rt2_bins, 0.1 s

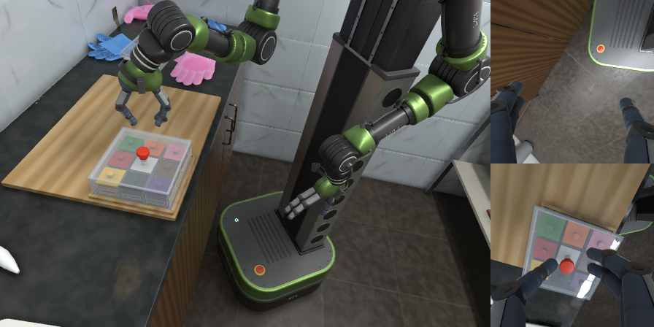R 524 -10 1033, 0 0 -100, -99 14 0, 40, tips 0 -29 146, 12 28 147, -12 28 146. L 121 222 787, 38 0 -93, -93 0 -38, 126, tips 0 75 145, 12 -74 147, -12 -74 147. Base. Camera 597 633 1537, -35 -61 -71, -91 39 12

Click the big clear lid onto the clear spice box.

0 124 122 130 128 128 128 175 128 128 128 128 128 128 128 128 128 128 128 128 128 128 128 0 128 128 128 128 128 128 128 128 128 128 128 128
